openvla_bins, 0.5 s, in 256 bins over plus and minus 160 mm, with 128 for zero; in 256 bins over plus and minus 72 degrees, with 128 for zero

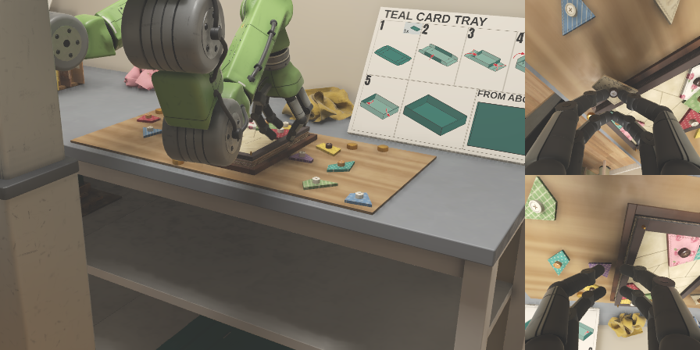R 43 -90 1327, 14 77 63, -91 -14 38, 21, tips 18 -18 146, 18 18 147, -18 18 146, -18 -18 146. L -149 -126 1415, 5 97 23, 93 -13 35, 11, tips 18 14 147, 18 -12 147, -18 -7 146, -18 7 146. Base. Camera 476, 0 -93 -37

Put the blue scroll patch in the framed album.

193 154 62 128 89 114 42 128 128 128 128 128 128 128 128 128 128 128 128 195 130 122 128 186 151 0 128 128 128 128 128 128 128 128 128 128 128 128 128 128 128
